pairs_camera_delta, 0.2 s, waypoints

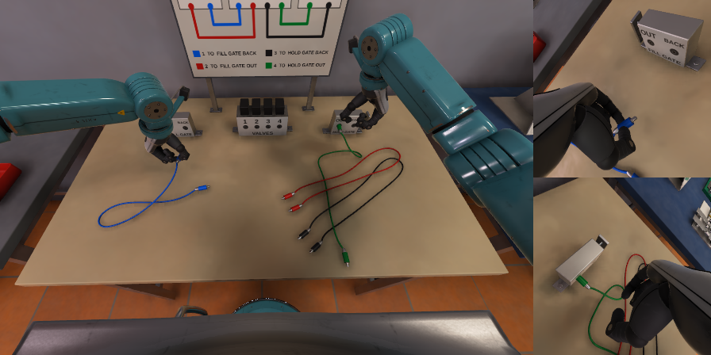R 229 -141 588, -42 52 74, 91 22 36, 10, tips 17 29 106, 18 65 107, 6 44 74. L -236 -43 596, 38 56 74, 91 -8 -41, 0, tips 18 -36 105, 19 -56 108, 6 -44 63. Base. Head -1 56. Camera 521, 0 -56 -83

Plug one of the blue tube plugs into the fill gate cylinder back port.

R: position x=+0 y=+0 z=+0 grip=+1 thumb thumb_x=+0 thumb_y=-1 thumb_z=+0 index index_x=+0 index_y=+0 index_z=+0 middle middle_x=+0 middle_y=+0 middle_z=+0 | L: position x=-12 y=-19 z=+12 rotation rx=+0.0 ry=-4.8 rz=-10.7 grip=+1 thumb thumb_x=+3 thumb_y=-18 thumb_z=-10 index index_x=+4 index_y=+18 index_z=-12 middle middle_x=+0 middle_y=+0 middle_z=+0 | base forward=+0 left=+0 turn_left=+0.0 | head pan=+0.1 tilt=-0.2
